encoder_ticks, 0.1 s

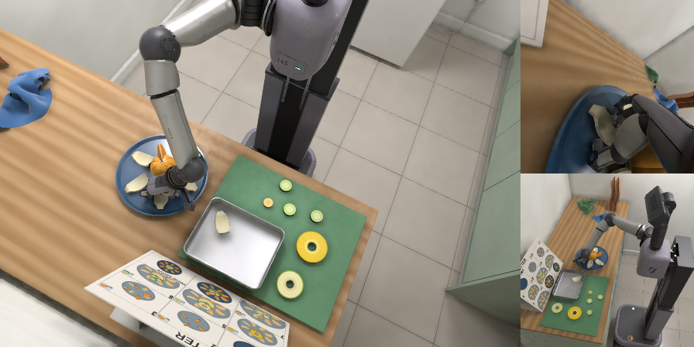R joints 99 23 40 86 -110 -68 136, 544 -181 7, 0 0 -100, 46 -89 0, 31, tips 12 9 91, 13 70 92, 5 36 62, -8 34 55. Torso joints 829. Base. Camera 800 160 1016, -42 -11 -90, -44 89 10
3179,2307,2501,3023,801,1278,3590,31,12,9,91,13,70,92,5,36,62,-8,34,55,829,0,0,2048

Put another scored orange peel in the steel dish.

3178,2306,2501,3022,800,1278,3590,25,13,14,91,13,65,92,5,36,62,-8,34,55,829,0,0,2048
